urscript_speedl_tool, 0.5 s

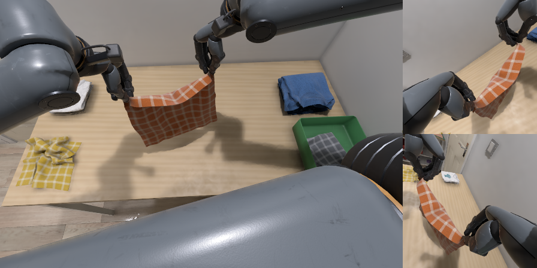R 24 350 373, 8 98 -18, -67 18 72, 0, tips 17 42 121, 24 57 124, 6 54 123, -13 51 121. L -182 352 284, 9 98 -19, 5 -20 -98, 0, tips 17 -44 121, 24 -57 124, 6 -56 124, -13 -52 121. Base. Camera 662, 0 89 46, 100 0 0

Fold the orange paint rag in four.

speedl(in_tool([0.000, 0.000, 0.000, 0.00, 0.00, 0.00]), a=5) # right
rq_move(255) # right
set_thumb([0.000, 0.000, 0.000]) # right
set_index([0.000, 0.000, 0.000]) # right
set_middle([0.000, 0.000, 0.000]) # right
set_ring([0.000, 0.000, 0.000]) # right
speedl(in_tool([0.000, 0.000, 0.000, 0.00, 0.00, 0.00]), a=5) # left
rq_move(255) # left
set_thumb([0.000, 0.000, 0.000]) # left
set_index([0.000, 0.000, 0.000]) # left
set_middle([0.000, 0.000, 0.000]) # left
set_ring([0.000, 0.000, 0.000]) # left
set_base([0.000, 0.000, -0.097])
